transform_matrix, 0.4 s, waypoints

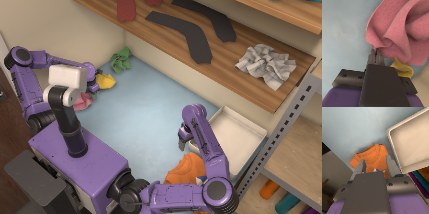R 419 -240 173, 0 0 -100, 94 -34 0, 60. L 435 398 16, 0 0 -100, 6 100 0, 6. Base. Camera -196 -507 1189, 53 37 -76, 61 -79 4
right matrix: 0.339 0.941 -0.002 0.419 0.941 -0.339 -0.003 -0.240 -0.003 -0.001 -1.000 0.173; gripper: 0.060
left matrix: -0.998 0.057 0.005 0.435 0.057 0.998 0.004 0.398 -0.005 0.004 -1.000 0.016; gripper: 0.006
base: 0.000 0.000 0.000

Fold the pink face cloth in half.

right matrix: 0.339 0.941 -0.002 0.420 0.941 -0.339 -0.004 -0.240 -0.004 -0.001 -1.000 0.172
left matrix: -0.998 0.057 0.003 0.434 0.057 0.998 0.004 0.403 -0.003 0.004 -1.000 0.012; gripper: 0.007
